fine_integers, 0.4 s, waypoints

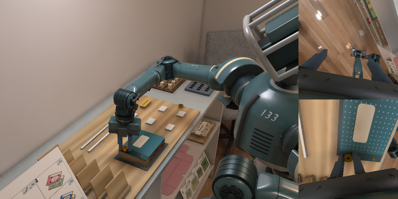R 433 -294 67, 0 0 -100, -92 40 0, 24. L 393 339 265, 0 0 -100, 0 -100 0, 110. Base. Camera 633 662 827, -25 -83 -49, -96 28 2
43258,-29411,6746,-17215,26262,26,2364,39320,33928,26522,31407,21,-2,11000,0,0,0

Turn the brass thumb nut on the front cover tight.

43241,-29412,6761,-17132,26316,26,3864,39312,33908,26503,31407,22,1,11000,0,1,0
